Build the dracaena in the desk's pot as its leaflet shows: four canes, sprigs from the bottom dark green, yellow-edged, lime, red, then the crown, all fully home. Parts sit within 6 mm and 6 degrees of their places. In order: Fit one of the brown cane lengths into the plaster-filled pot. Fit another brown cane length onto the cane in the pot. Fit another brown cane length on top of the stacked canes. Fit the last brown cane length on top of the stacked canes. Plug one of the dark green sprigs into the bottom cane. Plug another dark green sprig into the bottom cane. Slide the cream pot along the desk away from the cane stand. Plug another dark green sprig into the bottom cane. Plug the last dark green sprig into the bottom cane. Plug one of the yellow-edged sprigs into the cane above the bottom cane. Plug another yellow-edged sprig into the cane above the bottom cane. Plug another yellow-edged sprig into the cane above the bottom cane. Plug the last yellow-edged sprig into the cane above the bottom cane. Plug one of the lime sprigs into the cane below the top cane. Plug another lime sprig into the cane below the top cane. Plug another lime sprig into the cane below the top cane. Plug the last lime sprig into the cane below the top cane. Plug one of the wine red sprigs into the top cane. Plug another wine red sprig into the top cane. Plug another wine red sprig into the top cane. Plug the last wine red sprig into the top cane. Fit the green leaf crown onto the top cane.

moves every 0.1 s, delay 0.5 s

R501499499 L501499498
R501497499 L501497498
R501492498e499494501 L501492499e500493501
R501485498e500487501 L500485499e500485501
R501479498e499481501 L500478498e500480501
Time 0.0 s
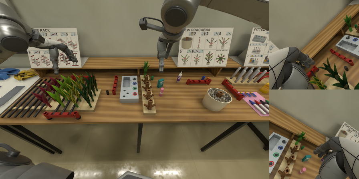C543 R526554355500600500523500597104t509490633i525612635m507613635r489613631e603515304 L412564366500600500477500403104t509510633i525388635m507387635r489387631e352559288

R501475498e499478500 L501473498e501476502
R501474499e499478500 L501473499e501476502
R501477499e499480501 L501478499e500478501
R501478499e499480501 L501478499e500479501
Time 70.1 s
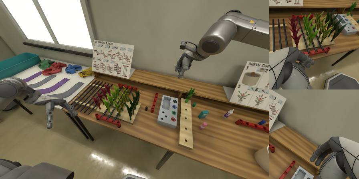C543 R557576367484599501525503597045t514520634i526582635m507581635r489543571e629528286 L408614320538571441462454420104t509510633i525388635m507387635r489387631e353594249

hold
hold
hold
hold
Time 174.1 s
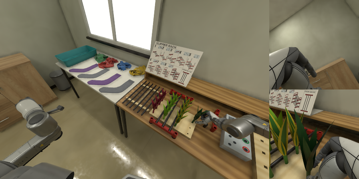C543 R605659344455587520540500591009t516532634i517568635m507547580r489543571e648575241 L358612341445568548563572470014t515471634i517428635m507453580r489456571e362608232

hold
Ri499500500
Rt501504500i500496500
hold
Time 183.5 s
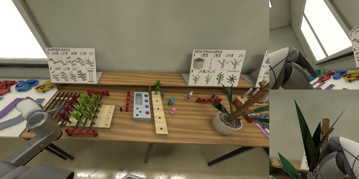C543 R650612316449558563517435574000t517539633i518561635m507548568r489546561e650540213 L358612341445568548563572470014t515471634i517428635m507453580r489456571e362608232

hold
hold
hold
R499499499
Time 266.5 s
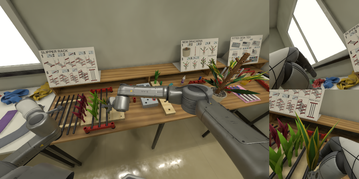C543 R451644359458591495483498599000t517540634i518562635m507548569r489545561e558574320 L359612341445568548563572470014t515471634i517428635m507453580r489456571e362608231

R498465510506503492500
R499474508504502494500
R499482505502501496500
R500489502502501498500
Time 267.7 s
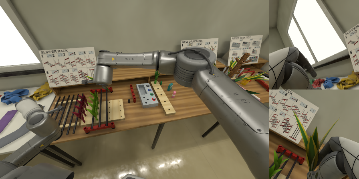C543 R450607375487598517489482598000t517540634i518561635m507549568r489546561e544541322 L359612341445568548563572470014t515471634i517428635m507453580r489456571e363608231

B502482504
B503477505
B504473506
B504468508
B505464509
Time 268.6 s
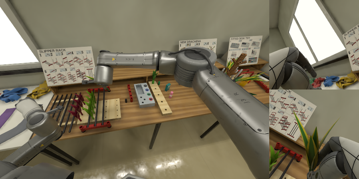C543 R451607375487598517489482598000t517540634i518561635m507549568r489546561e544541323 L359612341445568548563572470014t515471634i517428635m507453580r489456571e363608231

B507446512
B508442513
B509439514
B509437515
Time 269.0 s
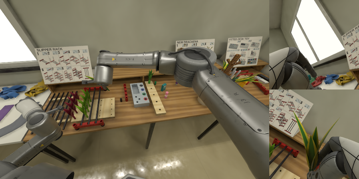C543 R451607375487598517489482598000t517540634i518561635m507549568r489546561e544541322 L359612341445568548563572470014t515471634i517428635m507453580r489456571e363608231

B509435515
B510432515
B510430516
B510428516
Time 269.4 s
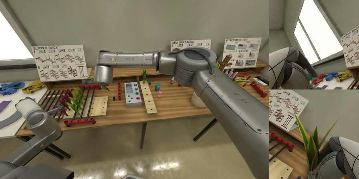C543 R451607375487598517489482598000t517540634i518561635m507549568r489546561e544541323 L359612341445568548563572470014t515471634i517428635m507453580r489456571e363608231

B510427517
B511426517
B511425517
B511425517
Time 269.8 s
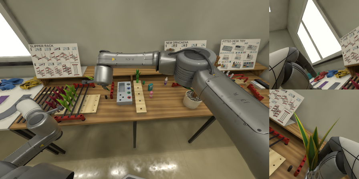C543 R451607375487598517489482598000t517540634i518561635m507549568r489546561e544541323 L359612341445568548563572470014t515471634i517428635m507453580r489456571e363608231

B511425517
B511425517
B511425517
B511426517
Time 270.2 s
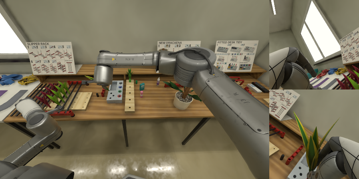C543 R451607375487598517489482598000t517540634i518561635m507549568r489546561e544541323 L359612341445568548563572470014t515471634i517428635m507453580r489456571e363608231

B510427517
B510428516
B510430516
B510432516
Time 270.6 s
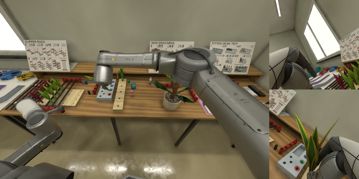C543 R450607375487598517489482598000t517540634i518561635m507549568r489546561e544541323 L359612341445568548563572470014t515471634i517428635m507453580r489456571e363608231

B509434515
B509436514
B509438514
B508442514
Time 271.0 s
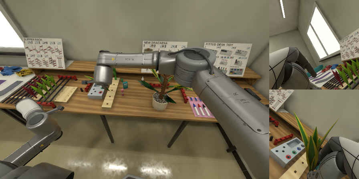C543 R450607375487598517489482598000t517540634i518561635m507549568r489546561e543541322 L359612341445568548563572470014t515471634i517428635m507453580r489456571e363608231

B507445513
B507448512
B507451511
B506455510
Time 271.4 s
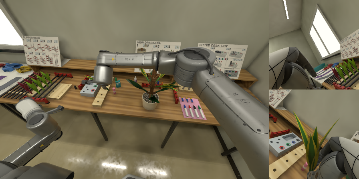C543 R450607375487598517489482598000t517540634i518561635m507549568r489546561e543541322 L359612341445568548563572470014t515471634i517428635m507453580r489456571e363608231

B506459509
B505464508
B504468507
B504472506
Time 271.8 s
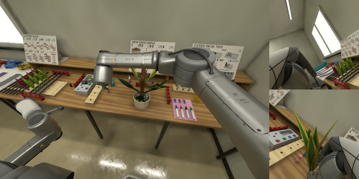C543 R450607375487598517488482598000t517540634i518561635m507549568r489546561e543541323 L359612341445568548563572470014t515471634i517428635m507453580r489456571e362608231

B504476506
B503481505
B502485503
B501490502
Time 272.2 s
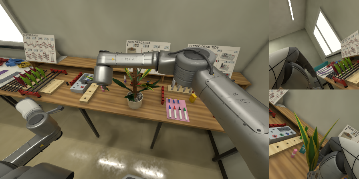C543 R450607375487598517489482598000t517540634i518561635m507549568r489546561e543541323 L359612341445568548563572470014t515471634i517428635m507453580r489456571e362607231

B500495501
hold
hold
hold
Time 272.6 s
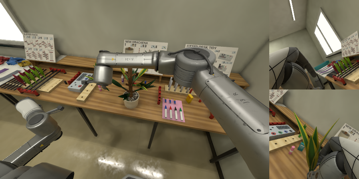C543 R450607375487598517489482598000t517540634i518561635m507549568r489546561e543541322 L359612341445568548563572470014t515471634i517428635m507453580r489456571e362607231

hold
hold
hold
hold
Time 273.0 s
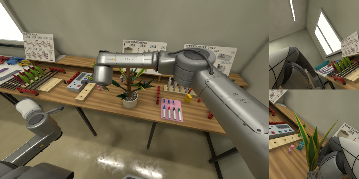C543 R450607375487598517489482598000t517540634i518561635m507549568r489546561e543541323 L359612341445568548563572470014t515471634i517428635m507453580r489456571e362607231

hold
R504498502501500499500
R508498505502500497500
R512497509504501495500
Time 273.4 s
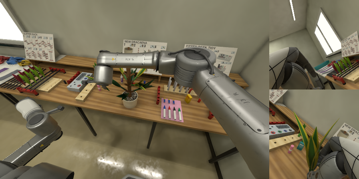C543 R450607375487598517489482598000t517540634i518561635m507549568r489546561e544541322 L359612341445568548563572470014t515471634i517428635m507453580r489456571e363608231

R516497511505501493500
R520496512507501491500
R524495512509500489500
R525494509510500488500
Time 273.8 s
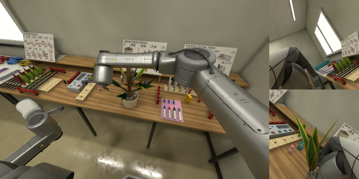C543 R451607375488598517488481598000t517540634i518561635m507549568r489546561e544541322 L359612341445568548563572470014t515471634i517428635m507453580r489456571e363608231

R524495504510500487500
R520498502509500489500
R514501501508500491500
R508502500506500493500
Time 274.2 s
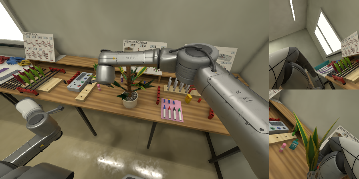C543 R458606380498597524487476596000t517540634i518561635m507549568r489546561e544538322 L359612341445568548563572470014t515471634i517428635m507453580r489456571e363608231

R504502499504500495500
hold
hold
hold
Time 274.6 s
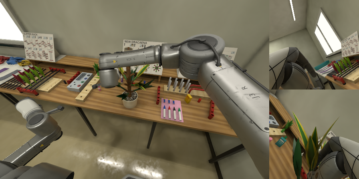C543 R468604384514592538482465592000t517540634i518561635m507549568r489546561e545533322 L359612341445568548563572470014t515471634i517428635m507453580r489456571e363608231

R503500500499500501500
R505501501498501501500
R505502502498501501500
R505502501
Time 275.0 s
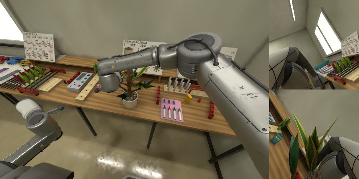C543 R470605385521588543479461590000t517540634i518561635m507549568r489546561e543532321 L359612341445568548563572470014t515471634i517428635m507453580r489456571e363608231

R505503501500500501500
R505503502
R506504502t502511496i501490497r500501499
R507504503
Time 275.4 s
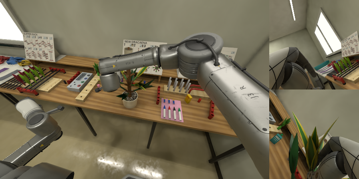C543 R471606385520588542480462590000t517540634i518561635m507549568r489546561e544532322 L359612341445568548563572470014t515471634i517428635m507453580r489456571e363608231

R507504502
R506504502
R504502501
hold
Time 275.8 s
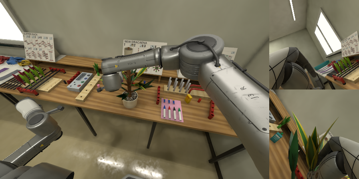C543 R473608386519589541480463591000t517540634i518561635m507549568r489546561e545533322 L359612341445568548563572470014t515471634i517428635m507453580r489456571e363608231

hold
hold
hold
Rt501505498i501495498
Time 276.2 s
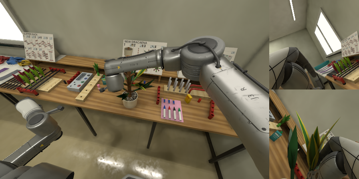C543 R475610388519589541480462591000t517541634i517562635m507549568r489547560e547535322 L359612341445568548563572470014t515471634i517428635m507453580r489456571e363608231

Rt500499500i500499500
Ri500501500
hold
Rt500500499i500501500
Rt500499500i500501500
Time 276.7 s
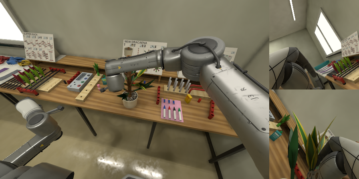C543 R476610388519589541480462591000t517541634i517562635m507549568r489547560e547535322 L359612341445568548563572470014t515471634i517428635m507453580r489456571e363608231

Rt499495500i499505500m500500501r500500501
Rt499491500i499509499m500500502r500498505
Rt499492500m500499508r500499505
Rm500499505r500499506
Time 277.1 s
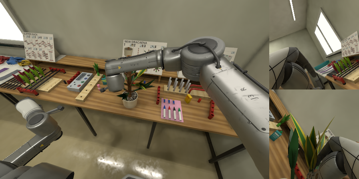C543 R476610388519589541480462591001t517539634i517563636m507549568r489547560e547535322 L359612341445568548563572470014t515471634i517428635m507453580r489456571e363608231

Ri500501501m500499507r500499506
Rm499500506
Rr500499504
Rr500499502
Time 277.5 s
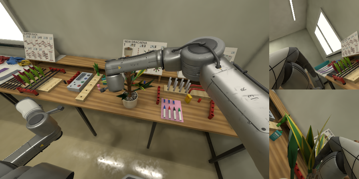C543 R476610388519589541480462591008t516534634i517568635m507548569r489546561e547535322 L359612341445568548563572470014t515471634i517428635m507453580r489456571e363608231

Rm500500501
Rm500500501
hold
hold
